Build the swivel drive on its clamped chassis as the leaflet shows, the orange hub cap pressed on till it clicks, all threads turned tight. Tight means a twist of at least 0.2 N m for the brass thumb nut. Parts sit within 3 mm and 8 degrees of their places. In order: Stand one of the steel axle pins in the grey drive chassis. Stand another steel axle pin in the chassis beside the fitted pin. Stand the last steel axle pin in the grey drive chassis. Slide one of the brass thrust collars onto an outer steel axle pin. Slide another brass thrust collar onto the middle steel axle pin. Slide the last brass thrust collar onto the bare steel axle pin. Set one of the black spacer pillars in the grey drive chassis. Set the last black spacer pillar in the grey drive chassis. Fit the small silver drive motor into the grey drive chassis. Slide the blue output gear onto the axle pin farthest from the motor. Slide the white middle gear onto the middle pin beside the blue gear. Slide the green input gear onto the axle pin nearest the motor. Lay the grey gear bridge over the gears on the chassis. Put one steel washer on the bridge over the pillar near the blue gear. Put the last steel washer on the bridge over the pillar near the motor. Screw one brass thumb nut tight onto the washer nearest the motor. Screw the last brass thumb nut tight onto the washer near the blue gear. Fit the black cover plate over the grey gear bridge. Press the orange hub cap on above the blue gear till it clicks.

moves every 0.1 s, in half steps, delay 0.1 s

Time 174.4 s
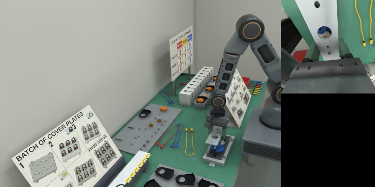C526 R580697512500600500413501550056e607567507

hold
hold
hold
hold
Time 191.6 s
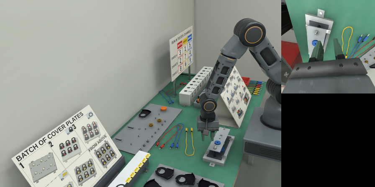C526 R559694505501600500400501505031e598572503

R422520573500470500500
R422522573500470500500
R424520571501472502500
R424520571501474502500
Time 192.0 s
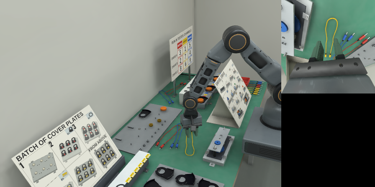C526 R543699521502600499402502482031e589581512

R422520573501472502500
R422520573501472502500
R424520571501472502500
R422520570501472502500
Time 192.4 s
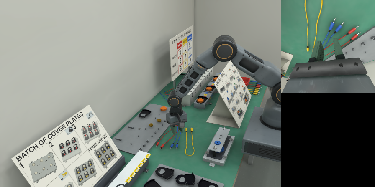C526 R526703537501600500407501463031e580593520

R422520570500470500500
R427518566500470500500
R435518560501470502500
R443518551501470502500
